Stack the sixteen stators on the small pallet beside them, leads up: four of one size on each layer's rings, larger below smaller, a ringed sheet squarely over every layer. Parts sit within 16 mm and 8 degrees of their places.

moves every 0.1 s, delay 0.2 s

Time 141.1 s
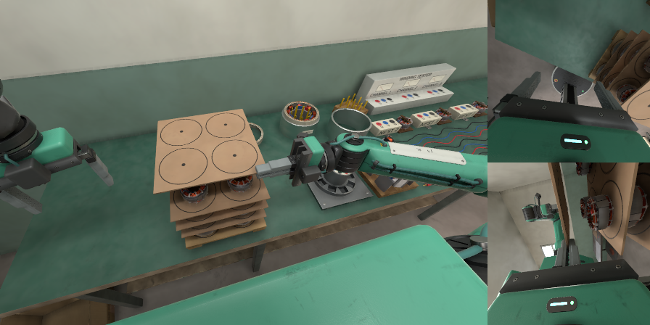C550 R506584311403500475500600500003e646576293 L418582299500600500587500550110e343550250 E484550

hold
hold
hold
hold
hold
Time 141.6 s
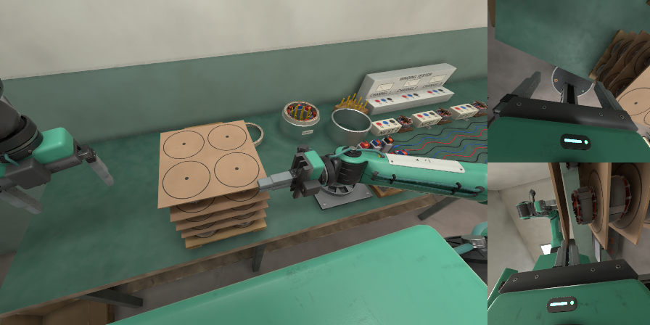C550 R507589308403500474500600500003e647577291 L418582299500600500587500550110e343550250 E484550

R501499500
hold
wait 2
R503507498501500501500
R506514498
R504512498e500499500
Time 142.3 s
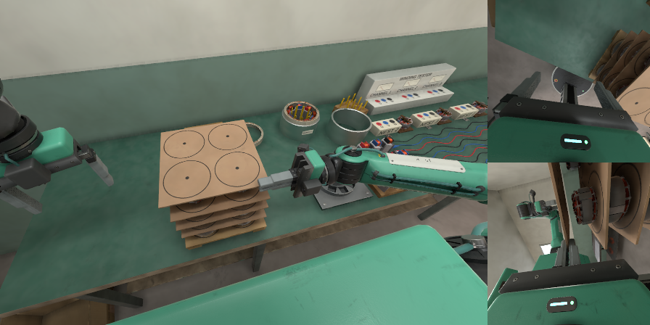C550 R508591308403500474500600500003e647576291 L418582299500600500587500550110e343550250 E484550

R501506499501500500513e499500502
R500502499 L500500499
hold
hold
R503499500
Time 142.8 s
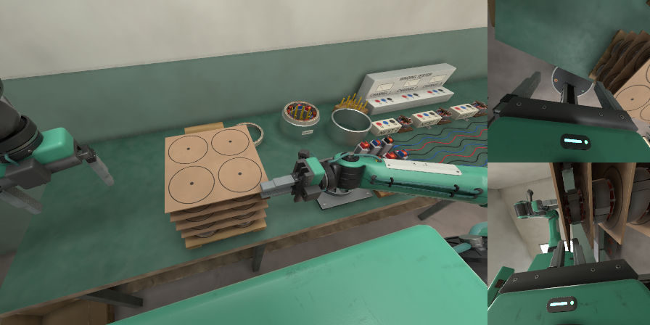C550 R509594308403500474499600501016e647576290 L418582299500600500587500550110e343550250 E484550

R517499504
R534499509
R545497512
R549493512500500500540
R549491512500500500540
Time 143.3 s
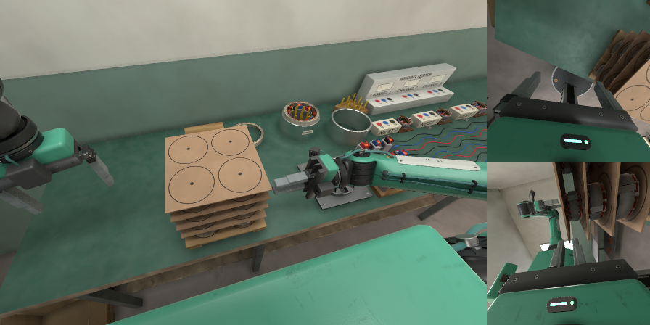C550 R519594311403500474500600501016e650569286 L418582299500600500587500550110e343550250 E484550

R545490512500499500540
R537491510500499500540
R527493506500500501540
R515496503500500501532
hold
